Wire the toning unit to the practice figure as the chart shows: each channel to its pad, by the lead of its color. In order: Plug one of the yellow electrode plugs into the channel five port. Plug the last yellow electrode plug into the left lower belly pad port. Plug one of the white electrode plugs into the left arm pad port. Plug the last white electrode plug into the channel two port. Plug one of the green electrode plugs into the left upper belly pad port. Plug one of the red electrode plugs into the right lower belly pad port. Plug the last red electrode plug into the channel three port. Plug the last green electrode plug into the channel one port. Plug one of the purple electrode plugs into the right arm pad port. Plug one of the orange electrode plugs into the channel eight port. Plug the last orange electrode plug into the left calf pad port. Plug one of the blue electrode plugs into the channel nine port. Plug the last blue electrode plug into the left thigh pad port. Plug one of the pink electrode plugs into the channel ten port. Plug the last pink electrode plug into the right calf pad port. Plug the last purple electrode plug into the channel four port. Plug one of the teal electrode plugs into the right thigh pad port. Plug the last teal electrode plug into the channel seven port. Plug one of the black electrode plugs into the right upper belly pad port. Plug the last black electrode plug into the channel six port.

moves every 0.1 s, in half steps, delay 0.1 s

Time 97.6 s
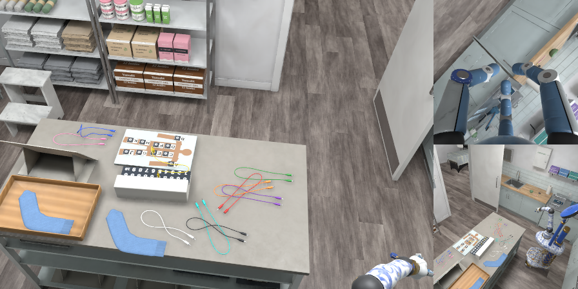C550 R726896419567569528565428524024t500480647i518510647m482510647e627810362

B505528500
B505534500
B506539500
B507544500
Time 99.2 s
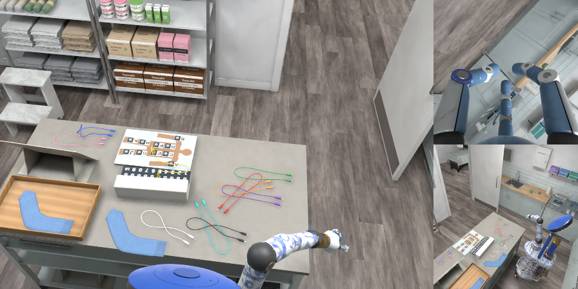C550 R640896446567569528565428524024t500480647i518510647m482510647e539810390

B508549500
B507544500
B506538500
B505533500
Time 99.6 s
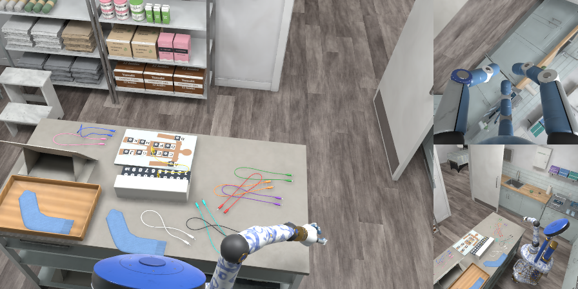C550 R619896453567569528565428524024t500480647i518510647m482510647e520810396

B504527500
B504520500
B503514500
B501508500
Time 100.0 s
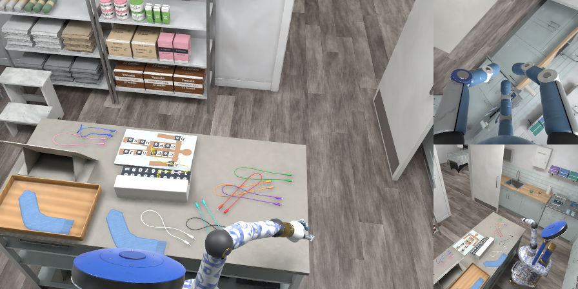C550 R609896456567569528565428524024t500480647i518510647m482510647e510810399

hold
hold
hold
hold
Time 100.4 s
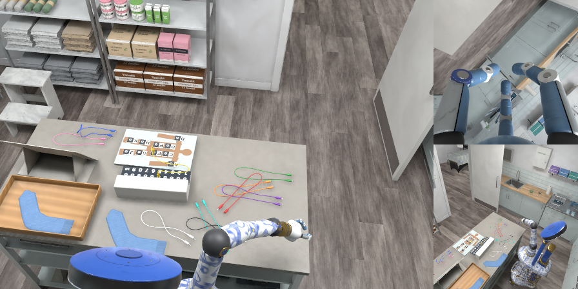C550 R608896456567569528565428524024t500480647i518510647m482510647e510810399

hold
hold
R457506508487492496500
R411514514473484492500
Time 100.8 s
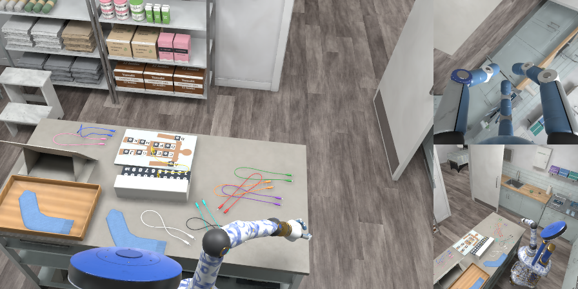C550 R604897457567569527563428528024t500480647i518510647m482510647e507810399

R386518520460476489500
R378522521452470490500
R372522522446468489500
R370522522440464490500
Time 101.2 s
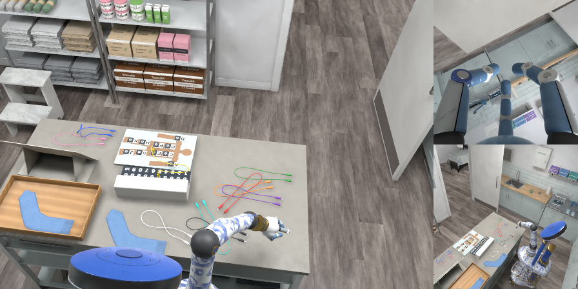C550 R578901461568571518547439563024t500480647i518510647m482510647e498809396

R370524522436460493500
R370524522435460497500
R372524522433458499500
R374524521432458501500
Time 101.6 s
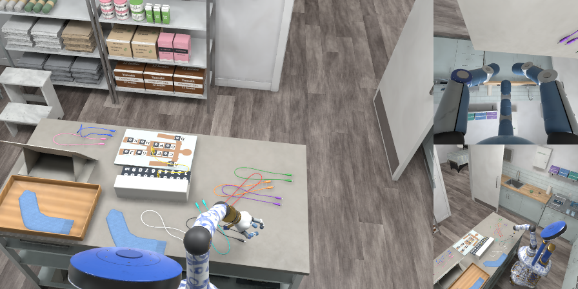C550 R550906466568573504520477595024t500480647i518510647m482510647e492810402

R376522521432458503500
R376524523432456507500
R374524521433456511500
R372524522433458513500
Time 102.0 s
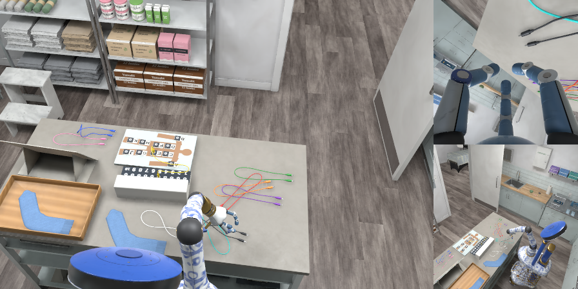C550 R522911470567574488487527595024t500480647i518510647m482510647e484816413

R372524522435458515500
R372528522440460516500
R374534521444462518500
R376540521446466520500
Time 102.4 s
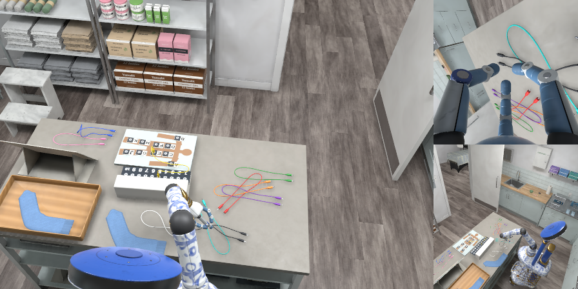C550 R494917475564572475456562565024t500480647i518510647m482510647e476827427

R386548520454470518500
R397556516462474515500
R423554511475484511500
R447546507489492508500
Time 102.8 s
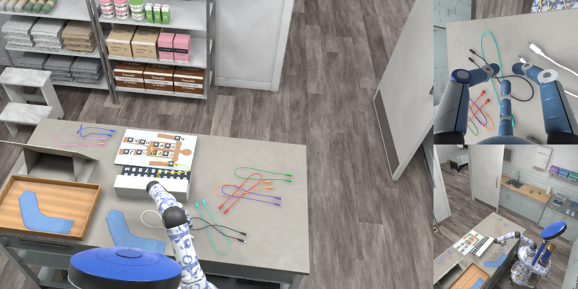C550 R472928479562570466440571537024t500480647i518510647m482510647e467843439

R472526502
R492510501
R500502500
hold
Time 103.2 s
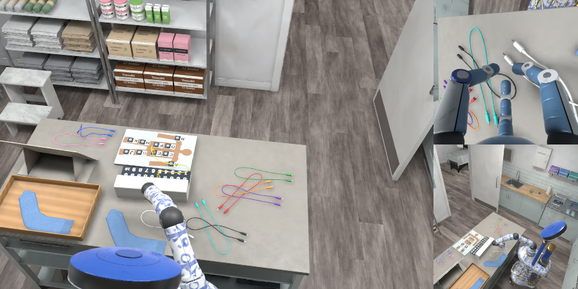C550 R468931479562571466438571535024t500480647i518510647m482510647e465847440

R501502496
R512512470498504500500
R521524447498508500500
R521534447500508500500
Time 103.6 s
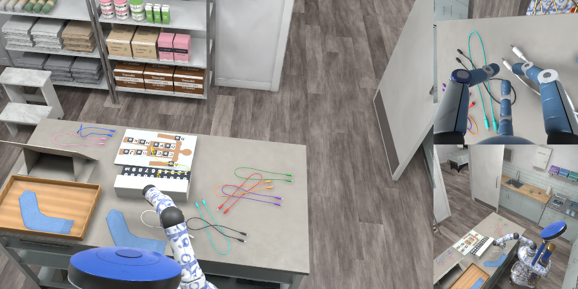C550 R471934473561571463439571536024t500480647i518510647m482510647e466844439

R517540459500506500500
R509538479
R503532492
R500526498
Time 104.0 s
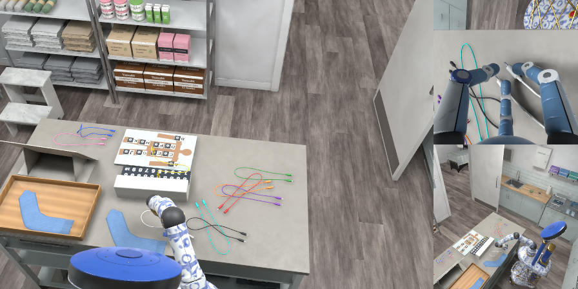C550 R473943467560570462440571538024t500480647i518510647m482510647e466845439

R500520498
R500510500
hold
Ri500503501
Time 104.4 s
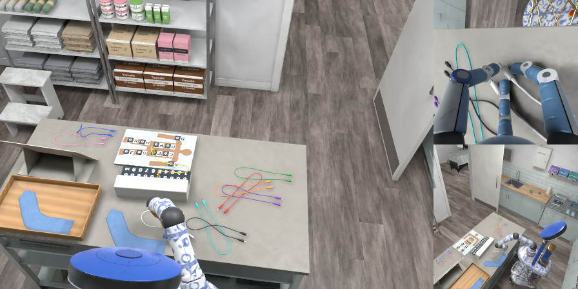C550 R473945467560571462440571538022t500480647i517507646m483507646e466846440

Ri500504501m500504502
Rm500505502
R500496500i500505501
R498492500m499506502
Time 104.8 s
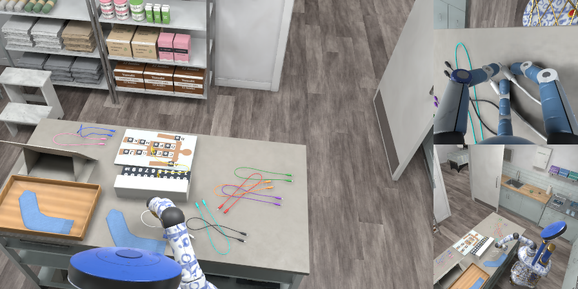C550 R473945467560571462440571538022t500480647i517509646m483508646e466846440

R496494501i501504501m499505501
R496500501t500503500i498499500m503500500
R498510500t500505500i496496500m505496500
R500516500t500505500i496496500
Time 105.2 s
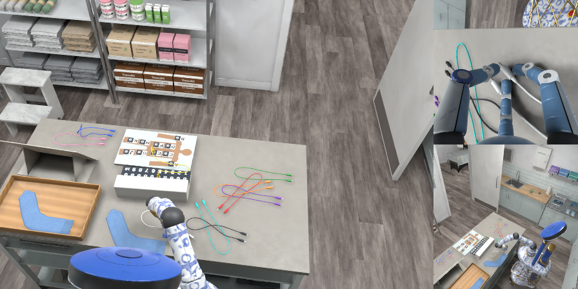C550 R472945467560571462440571538018t500483647i515509646m486508647e466846440

R502514500t500505500i496498500m505498500
Rt500505500i498501501m502501501
R502508498t500503498i496502499m504501499
R502508498t500510494i486496493m514496492
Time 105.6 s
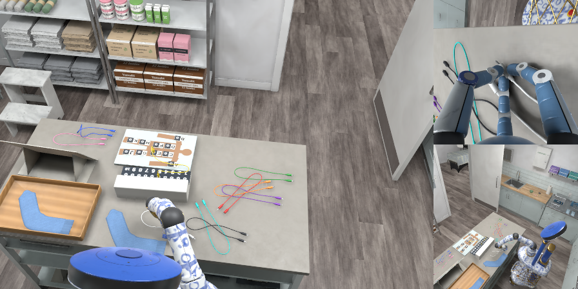C550 R472946467560571462440571538009t500488647i513503646m488502646e465847441

R504508497t500518488i476491484m524491483
R504508499t500521486i472488479m529488477
R502508500t500520487i473489480m528489479
Rt500518489i474492481m527491480
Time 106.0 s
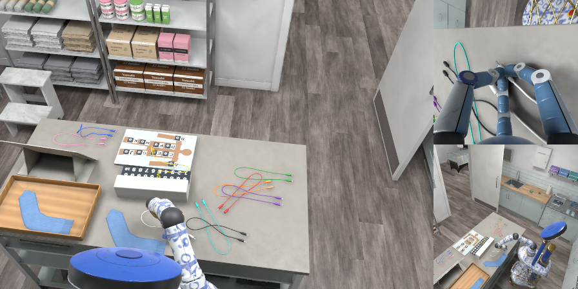C550 R472946467560570462441571537003t500491643i510500643m491499644e465847441

Rt500519489i474491481m527490480
R502506500
R502496500
R502484500
R500476500t500516489
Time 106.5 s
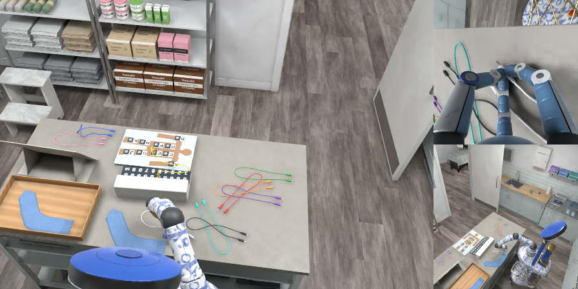C550 R472945467560571462440571537001t500494643i510501644m491501644e466846440

R500474498m527489479
R500482500
hold
hold
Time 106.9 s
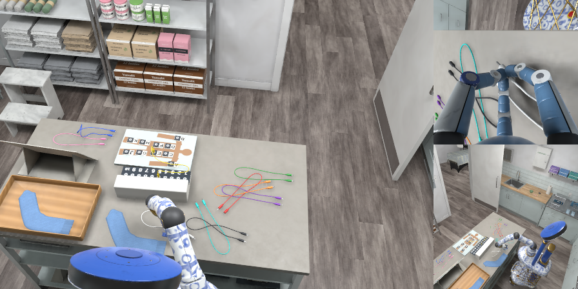C550 R472941467560571462440571538001t500494643i510501644m491501644e466844439

hold
R500470500
R496438503
R491412505500492500500
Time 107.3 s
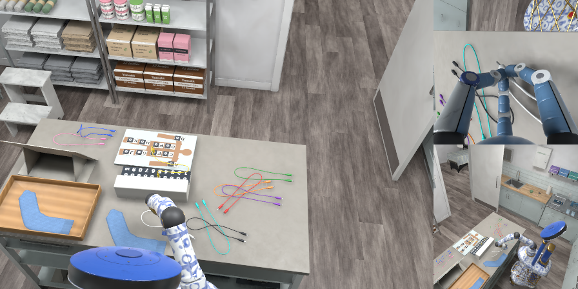C550 R472934467560571462440571538001t500494643i510501644m491501644e467840437

R481396511500480500500
R474388514500470500500
R468386517498464498500
R463386521500458498500
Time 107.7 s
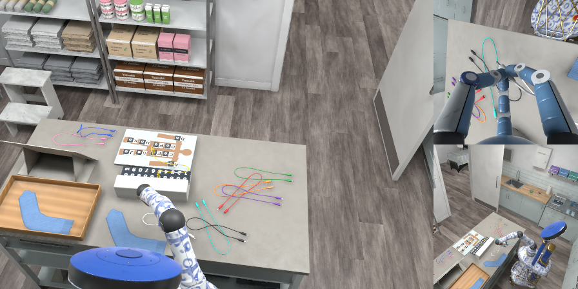C550 R466910471566571475433570525001t500494643i510501644m491501644e468830427

R459388522500452498500
R460394520500446498500
R461402522499444496500
R467406521501444492500
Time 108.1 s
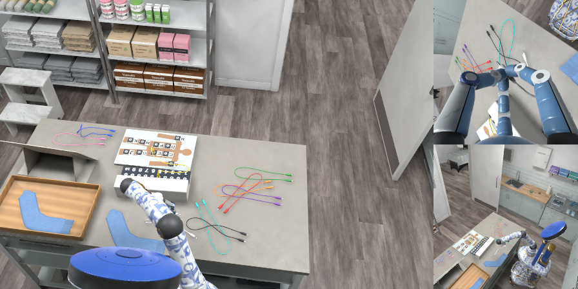C550 R458886476571571502429571497001t500494643i510501644m491501644e467823418

R470410520503442490500
R476412517504442487500
R482414517506444487500
R490412517508446487500
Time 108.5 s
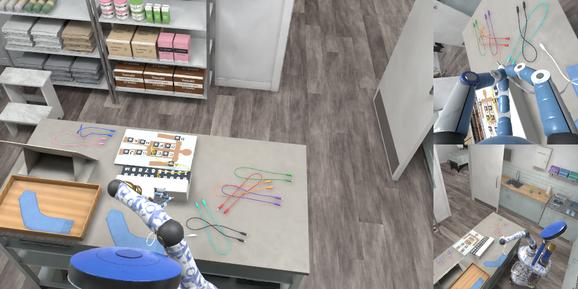C550 R452866481569564535443577471001t500495642i510501644m491501644e470816407

R496412517510446486500
R502408516512446486500
R508404515516448486500
R516396516520454485500
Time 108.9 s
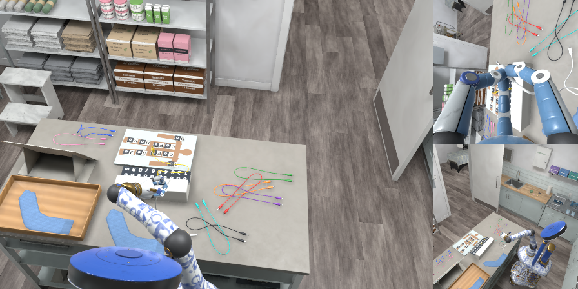C550 R452845486555552566467585460001t500495642i510501644m491501644e480809393

R525390519522462487500
R533390520524476487500
R537390519526490486500
R541390521526496486500
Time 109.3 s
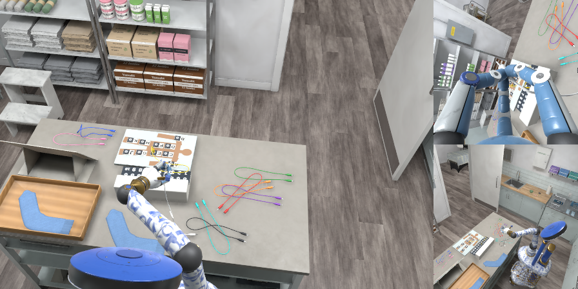C550 R459820490545534583484594470001t500495642i510501644m491501644e487806382

R545390520526498486500
R549390518527500488500
R551392517525500489500
R555396519523500489500
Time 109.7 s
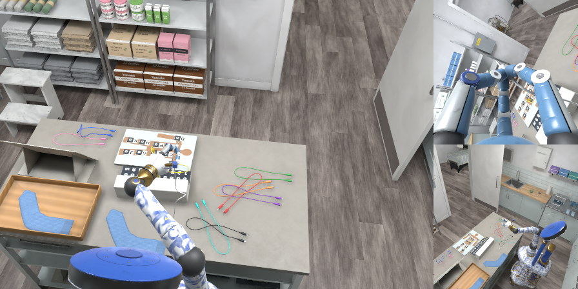C550 R469795494547514587494599488001t500495642i510501644m491501644e490806379

R559396518523500489500
R563398516523500491500
R567400515521500491500
R571402515517500492500
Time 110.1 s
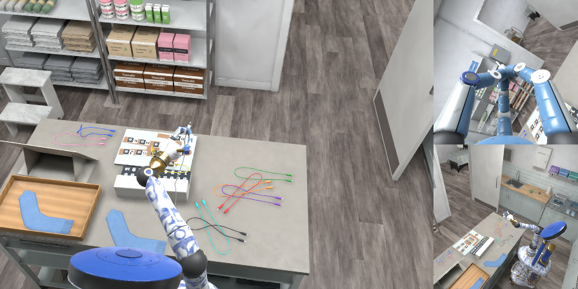C550 R483771497547497588502600503001t500495642i510501644m491501644e491806379

R573404514515500494500
R576406512515500494500
R578410511513500494500
R568424509510500497500
